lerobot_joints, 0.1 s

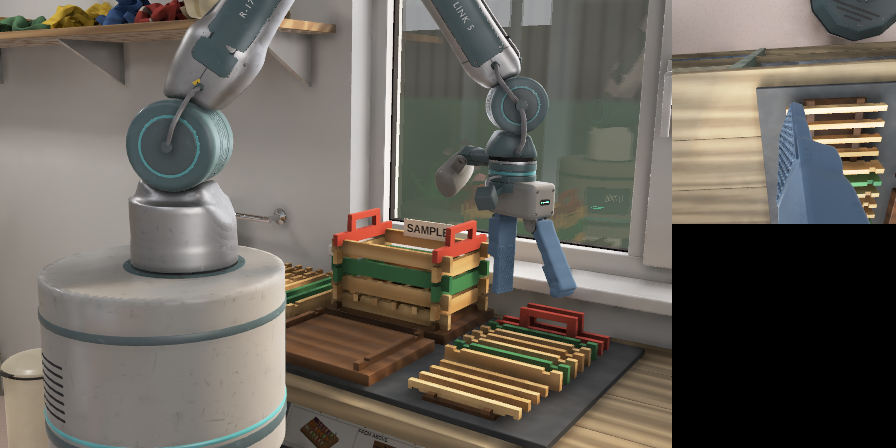R joints 38 26 120 0 34 -38, 393 -284 254, 0 0 -100, 0 100 0, 90. Torso joints 338. Base. Camera -356 -987 526, 54 82 -18, 84 -55 1
{"j1.pos": 38.1, "j2.pos": 26.2, "j3.pos": 119.6, "j4.pos": 0.0, "j5.pos": 34.3, "j6.pos": -38.1, "grip.pos": 100, "t1.pos": 338.4, "forward.pos": 0.0, "left.pos": 0.0, "turn_left.pos": 0.0}

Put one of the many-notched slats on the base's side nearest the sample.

{"j1.pos": 38.0, "j2.pos": 25.8, "j3.pos": 119.7, "j4.pos": 0.0, "j5.pos": 34.5, "j6.pos": -38.1, "grip.pos": 100, "t1.pos": 314.9, "forward.pos": 0.3, "left.pos": 0.1, "turn_left.pos": 0.0}
